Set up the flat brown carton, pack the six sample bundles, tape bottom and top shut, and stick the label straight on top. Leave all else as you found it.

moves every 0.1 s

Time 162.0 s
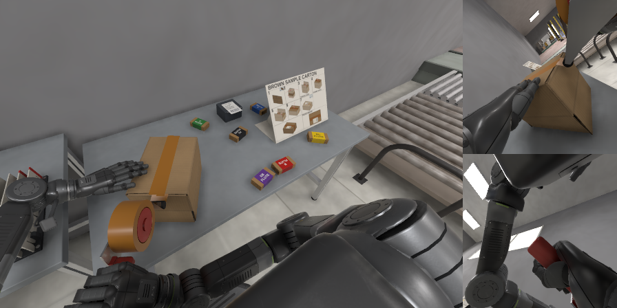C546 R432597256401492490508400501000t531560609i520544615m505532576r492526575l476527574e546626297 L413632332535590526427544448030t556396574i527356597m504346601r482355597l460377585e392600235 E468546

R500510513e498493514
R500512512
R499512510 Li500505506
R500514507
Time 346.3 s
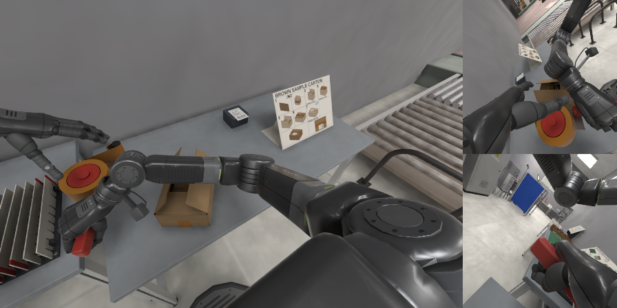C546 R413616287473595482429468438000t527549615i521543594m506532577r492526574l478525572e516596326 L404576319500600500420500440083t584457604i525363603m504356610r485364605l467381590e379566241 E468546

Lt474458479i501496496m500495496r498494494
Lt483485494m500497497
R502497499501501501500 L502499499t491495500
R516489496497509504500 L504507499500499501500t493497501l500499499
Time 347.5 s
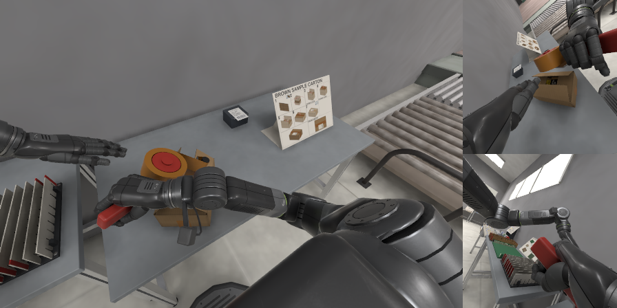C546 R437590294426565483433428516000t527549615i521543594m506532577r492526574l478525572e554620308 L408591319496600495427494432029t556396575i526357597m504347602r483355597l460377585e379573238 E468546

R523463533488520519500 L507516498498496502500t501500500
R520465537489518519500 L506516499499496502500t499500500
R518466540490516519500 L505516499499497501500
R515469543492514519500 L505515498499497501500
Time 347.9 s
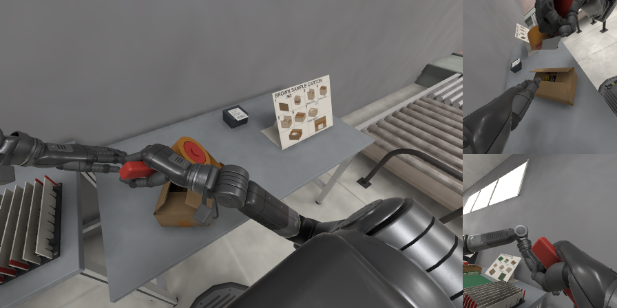C546 R445575310408538495464418545000t527549615i521543594m506532577r492526574l478525571e556628292 L410598318494600493431490428029t555396574i526357597m504347602r483355597l460377585e379577237 E468546

R512472545493513519500 L506515498499497502500
R509475548494511519500 L506515499498496502500
R507479549495510519500 L506515498498496501500
R505483551497508519500t503517490i499493490 L506515498499497501500
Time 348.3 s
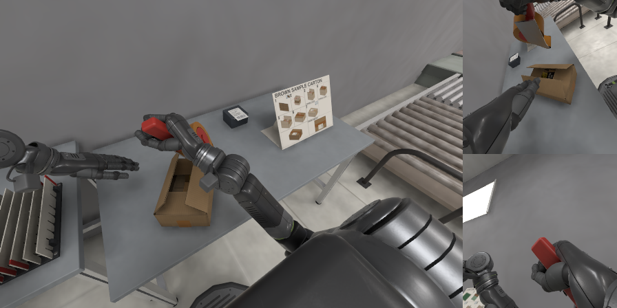C546 R449563331401510508496418557000t527549615i521543594m506532577r492526574l478525571e549630286 L412605318492599490435487425030t555396574i526357597m504347602r483355597l460377585e380580236 E468546

R502487553499506518500l502500495 L505515499499497502500
R499493555500505517500t502517491 L506515499498496502500
R497499556501504517500i499494493l503500494 L506515498498496502500
R493506555501502514500 L506515498499497501500
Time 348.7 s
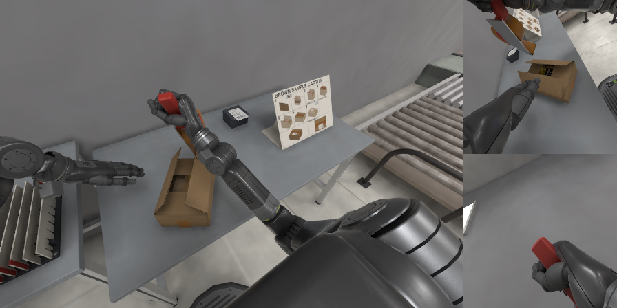C546 R449559354402483514522422558000t527551614i521543592m506532577r492526574l478525571e544627296 L414612317490599487440483422030t555396574i526357597m504347602r483355597l460377585e381582236 E468546

R491511553502501510500 L506514498500498501500
R490515550502501505500 L505514498
R489518548501501502500 L505513498
R492513532 L503508498500500500500
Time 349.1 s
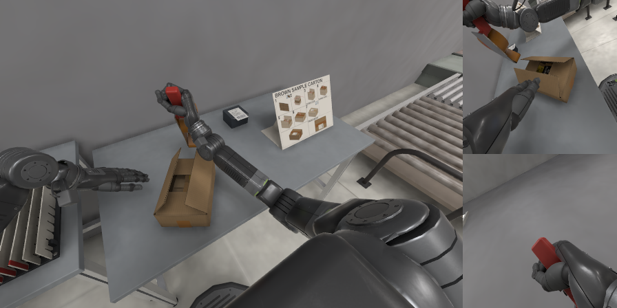C546 R444566377405472515531424557000t527551614i521544592m506532577r492526573l478524571e541617312 L416619317489598486441483421030t555396574i526357597m504347602r483355597l460377585e382585234 E468546

L502502498
R500498499
R501497497
R501498498501501498500
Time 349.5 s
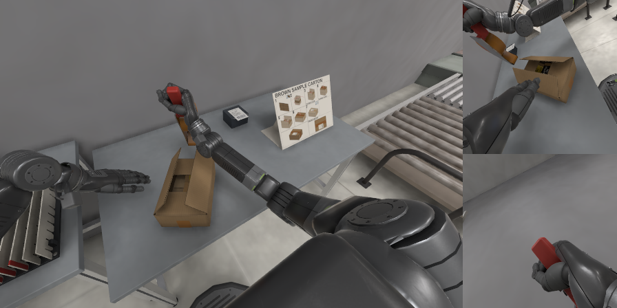C546 R443568380405472515531424557000t527551614i521544592m506532577r492526573l478524571e540616314 L417619316490598486441483421030t555396574i526357597m504347602r483355597l460377585e382586234 E468546

R500498499
L499499500
L499499499
L499499498
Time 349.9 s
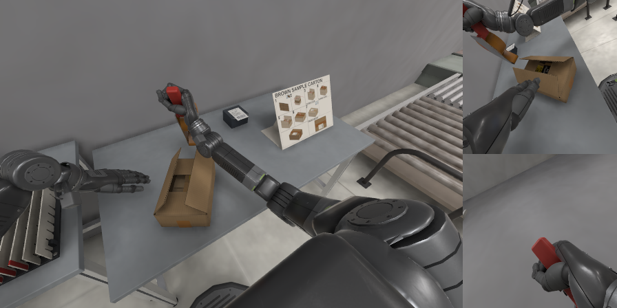C546 R443568380405473516531424557000t527551614i521544592m506532577r492526573l478524571e540616314 L416619316490598486441483421030t555396574i526357597m504347602r483355597l460377585e382586234 E468546

hold
hold
hold
R500501515496500500500 L513505504505503495500
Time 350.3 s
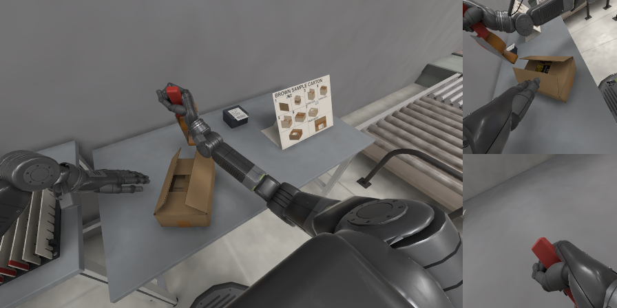C546 R443568381405473516531424557000t527551614i521544592m506532577r492526573l478524571e540616314 L416620317490599487441484421030t555396574i526357597m504347602r482355597l460377585e382586234 E468546

R500503531490500501500 L525512509509507490500
R500505539486501501500 L531516511511509487500
R500507538486501501500 L531516511512510487500
R500509538486502501500 L531516510512509488500e512520496
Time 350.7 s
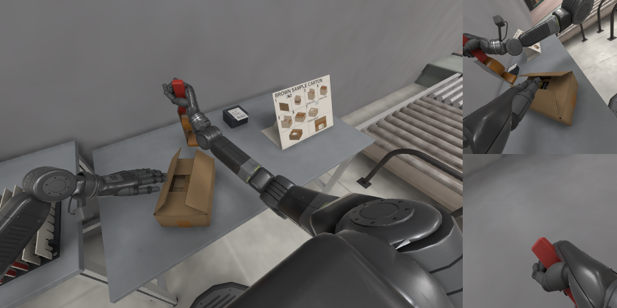C546 R443571397406474522534438571000t527551614i521544592m506532577r492526573l478524571e535612317 L430626322508600503430508429030t555396574i526357597m504347602r482355597l460377585e386594232 E468546

R501510538486502501500 L531516510512509487500
R501512537486501500500 L530516510512509487500
R501513535487501500500 L530517510512509487500
R501508522491501500500 L531517511512509488500
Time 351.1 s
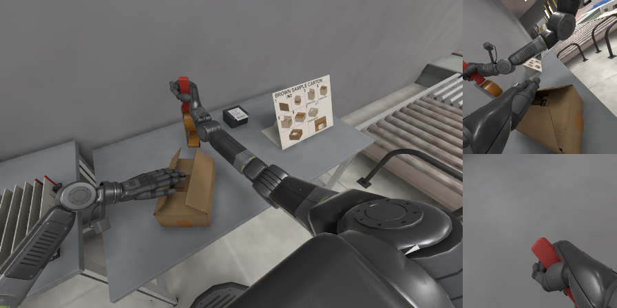C546 R443577413407477528536454581000t527551614i521544592m506532577r492526573l478524571e530607322 L443634328528594518425533442030t555396574i526357597m504347602r482355597l460377585e393603232 E468546

L529519510511509488500
L520523507508507492500
R500497498 L510527503505504496500
L502529500
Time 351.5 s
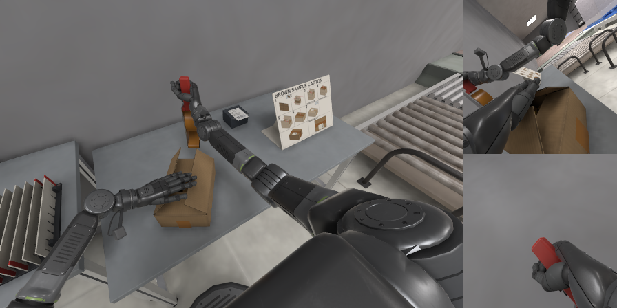C546 R443578414407477529536455582000t527551614i521544592m506532577r492526573l478524571e529606323 L451644331539589524425546453030t555396574i526357597m504347602r482355597l460377585e403611234 E468546

L497530499
L494531498499500501500t499499500
L495533498
L497535498499500502500l500502502
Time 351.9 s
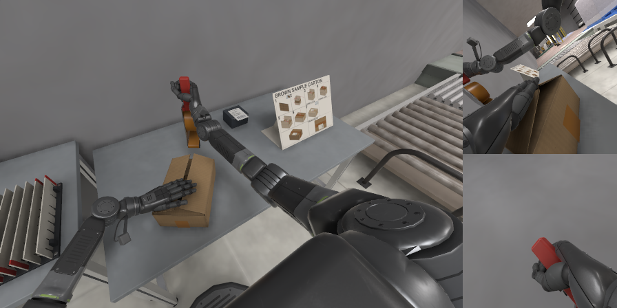C546 R443578414407478529536455582000t527551614i521544592m506532577r492526573l478524571e529606323 L449656331539589524425546453028t555395573i526357597m504347602r482355597l460376584e407614235 E468546

L498533498t500501502l500502502
L499522498t501502503
Lt501502503l499501500
Lt499501502i501501500r500501502
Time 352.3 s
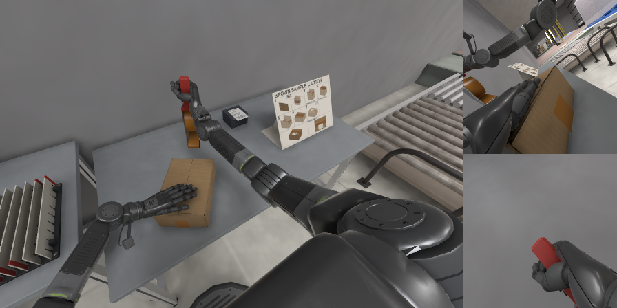C546 R443577414407477529536455582000t527551614i521544592m506532577r492526573l478524571e528606323 L448662331539589524425546453030t555396574i526356596m504346601r482354596l461377585e410616236 E468546

hold
Lt500501501i501501501r500502502
Lt502501501m500502502r500503503
R499498498 Li500500501m499502503
